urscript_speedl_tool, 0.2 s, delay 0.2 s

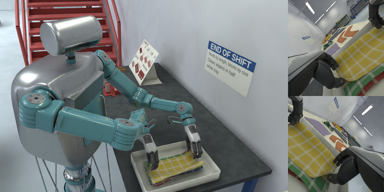R 53 776 753, 7 97 -21, 33 -22 -92, 39, tips 15 20 124, 21 74 125, 4 74 126. L 253 778 825, 7 97 -21, -33 22 92, 39, tips 15 -20 124, 21 -74 125, 4 -74 125. Base. Camera 834, 1 49 87, 100 -2 0

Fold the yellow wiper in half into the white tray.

speedl(in_tool([0.000, 0.008, -0.063, 0.12, -0.01, -0.01]), a=5) # right
rq_move(120) # right
set_thumb([0.000, -0.010, 0.000]) # right
set_index([0.000, 0.005, 0.000]) # right
set_middle([0.000, 0.007, 0.000]) # right
speedl(in_tool([0.001, -0.009, -0.062, -0.15, 0.00, 0.00]), a=5) # left
rq_move(121) # left
set_thumb([-0.004, 0.009, 0.000]) # left
set_index([0.000, -0.007, 0.000]) # left
set_middle([-0.004, -0.006, 0.000]) # left
set_base([0.000, 0.000, 0.00])
